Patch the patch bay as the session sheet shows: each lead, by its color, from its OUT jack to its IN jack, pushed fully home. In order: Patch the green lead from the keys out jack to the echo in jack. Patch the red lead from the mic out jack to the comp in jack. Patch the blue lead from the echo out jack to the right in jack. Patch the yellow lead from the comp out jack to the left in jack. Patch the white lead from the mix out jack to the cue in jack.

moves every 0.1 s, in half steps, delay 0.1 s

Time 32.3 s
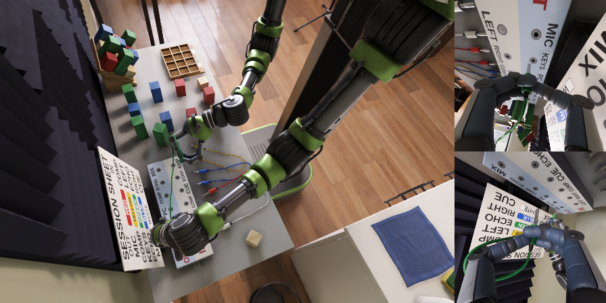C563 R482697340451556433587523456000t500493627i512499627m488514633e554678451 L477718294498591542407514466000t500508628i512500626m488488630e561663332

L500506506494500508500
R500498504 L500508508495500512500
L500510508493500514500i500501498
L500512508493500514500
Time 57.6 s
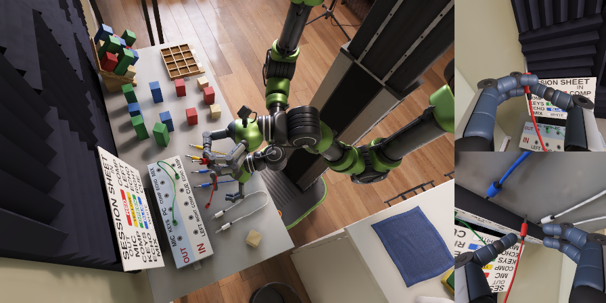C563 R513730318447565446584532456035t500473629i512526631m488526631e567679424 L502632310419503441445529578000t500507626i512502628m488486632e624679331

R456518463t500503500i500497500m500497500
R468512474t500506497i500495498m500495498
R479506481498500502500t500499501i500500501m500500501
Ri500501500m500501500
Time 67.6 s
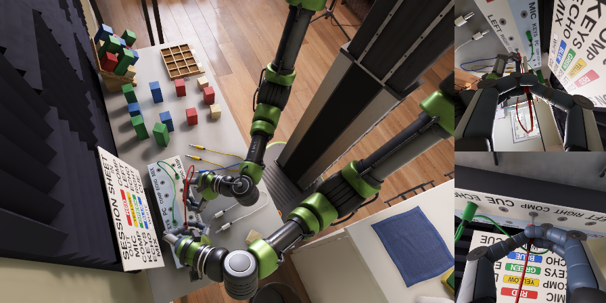C563 R486724314435573478550520416000t500490630i512501627m488511631e557675393 L489689285469575559405471487000t500507626i512502628m488486632e593667304

Rt500512492m500489495
R500502502
R500506504
R500510504
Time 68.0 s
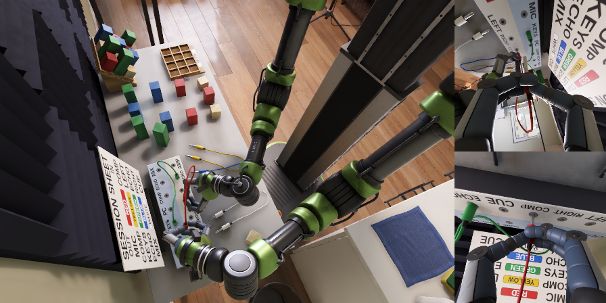C563 R486724313435573478550519416000t500491630i512501627m488513632e557675393 L489689285469575559405471487000t500507626i512502628m488486632e593667304

R500514504
R500520504t500512490i500497498m500485492 L500500502
R500522504t500514489i500495498m500484491
R498524504t500516487i500494496m500482489
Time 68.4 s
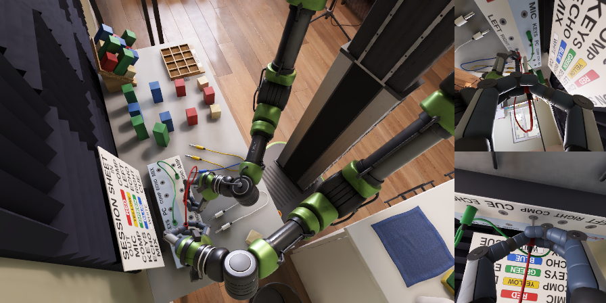C563 R487726314435573478550519416000t500492629i512501627m488513632e557675392 L489689285469575559405471487000t500507626i512502628m488486632e593667304

R498524502t500518486i500493496m500480488
R500524502t500519484i500492494m500478486
R500526502t500519483i500492494m500477485
R500524502t500519484m500476485
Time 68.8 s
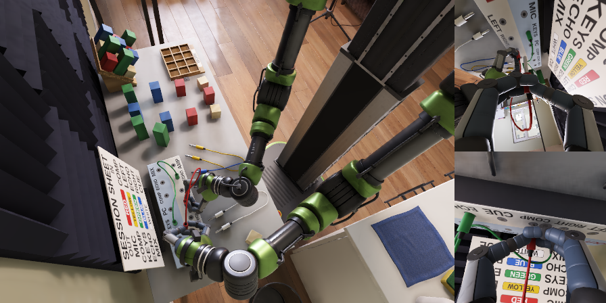C563 R486729314435573478550519416000t500493628i512499626m488514633e557675392 L489689285469575559405471487000t500507626i512502628m488486632e593666304

R500522502
hold
hold
hold
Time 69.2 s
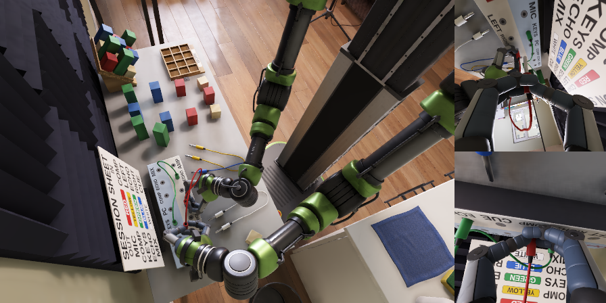C563 R486731314435573478550519415000t500493627i512498626m488514633e557675392 L489689286469575559405471487000t500507626i512502628m488486632e593666304

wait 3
R500506502
R500500502t500515489i500495497m500481490
Rt500505497i500498499m500493497
R500498500t500499500i500501500m500501500
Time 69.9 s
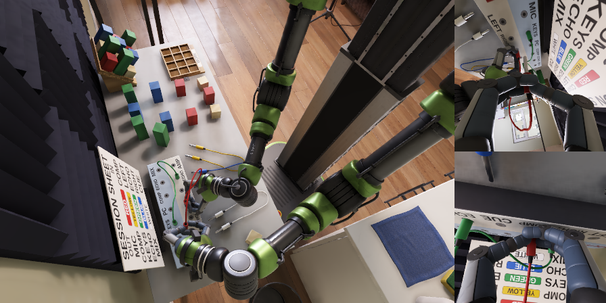C563 R486731314435573478550519415000t500493627i512498626m488514633e557675392 L489690285469575559405471487000t500507626i512502628m488486632e593666304

Rt500498500i500502500m500502500
Rt500496500i500504500m500504500
Rt500495500i500505500m500505500
R502500502t500491501i500518503m500507499
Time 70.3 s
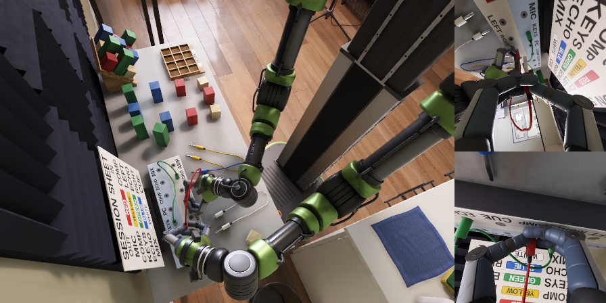C563 R486730314435573478550519416001t500490627i512500626m488517633e557675392 L489690285469575559405471487000t500507626i512502628m488486632e593667304

Rt500492502i500522504m500502499
Rt500494502i500523505m500500499
Rt500496501i500520504m500498499
R500502502i500515504
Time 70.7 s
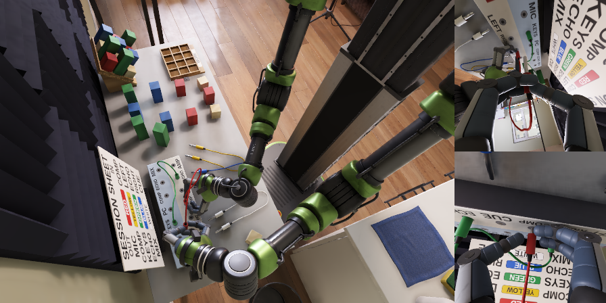C563 R486730314435573478550519416020t500482629i512518628m488520632e557675392 L489689285469575559405471487000t500507626i512502628m488486632e593667304

R500490500504500500500i500512504
R498478498506500500500
R498466496508500500500i500507504
R498460498508500500500i500498501
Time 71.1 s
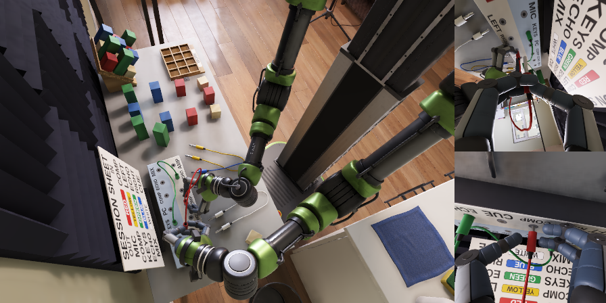C563 R486728314436574479550521416027t500480629i512529631m488519631e557675391 L489690285469575559405471487000t500507626i512502628m488486632e593667304

R500468500i500491499
Ri500490498
R500492502
Rt500504500m500495499
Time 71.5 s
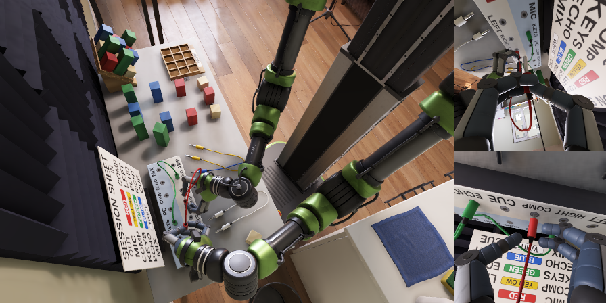C563 R486724314436575482551523417024t500480629i512522631m488519631e557674391 L489690285469575559405471487000t500507626i512502628m488486632e593667304

Rt500505500i500495500
Ri500495500m500495499
Rt500505500i500495500m500495500
Rt500505500i500495500m500495500
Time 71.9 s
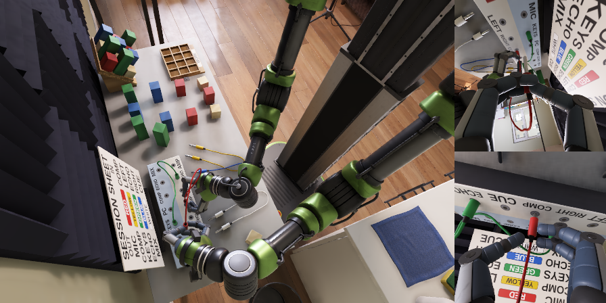C563 R486723313436575482550523417014t500484629i512517630m488514630e557674391 L489690285469575559405471487000t500507626i512502628m488486632e593667304

Rt500505500i500495500m500495500
Rt500505500i500495500m500495500 Lt500493496m500512494
Rt500505500i500495500m500495500
Rt500505500i500495500m500501500
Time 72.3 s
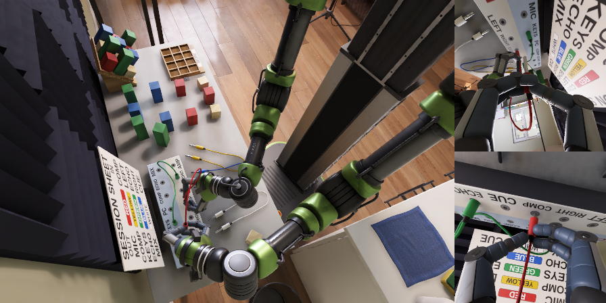C563 R486723313436575482550523417002t500490629i512511631m488509631e557674391 L489690285469575559405471487000t500507626i512502628m488486632e593667304

Rt500499500i500495500
Rt500499500i500495500
Ri500495500
Ri500495500
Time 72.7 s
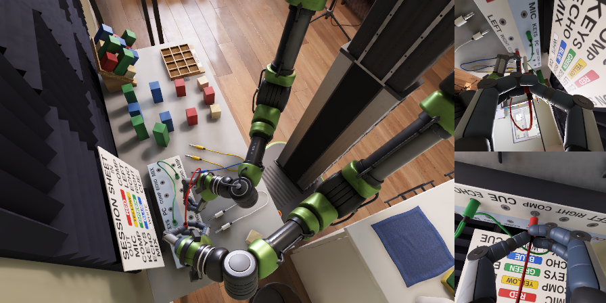C563 R486723314436575482550523417000t500491630i512505631m488510631e557674391 L489690285469575559405471487000t500507627i512502628m488486632e593667304

Rt500501500i500500499
Rt500504498i500499499m500497499
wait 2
R502508502i500498499
R502518502t500503498m500497499
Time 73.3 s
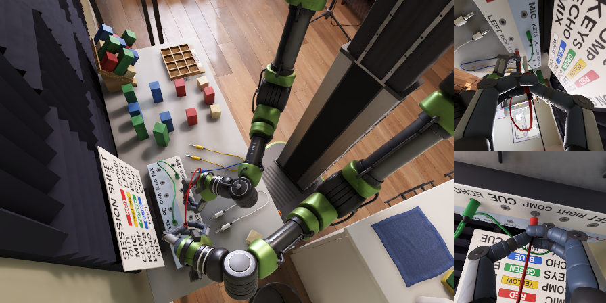C563 R486723314436575482550523417000t500493629i512503630m488509630e557674391 L489690285469575559405471487000t500507627i512502628m488486632e593667304

R502528502
R502536502t500503499
R500542502
R500538502
